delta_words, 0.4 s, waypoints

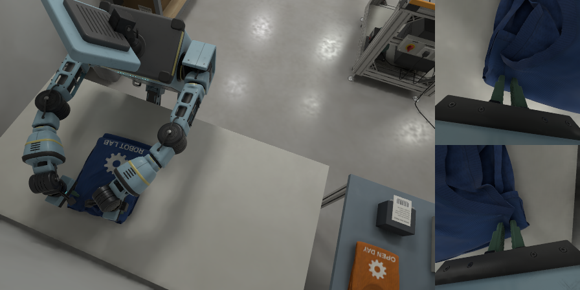R -564 1098 256, 3 100 -2, -38 -1 -92, 14. L -360 1099 209, -5 100 1, 19 0 98, 14. Base. Camera 1159, 3 91 42, 100 -4 0

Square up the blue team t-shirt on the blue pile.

R right 1 away 4 close 7 L right 1 down 1 away 4 close 7 B500500500
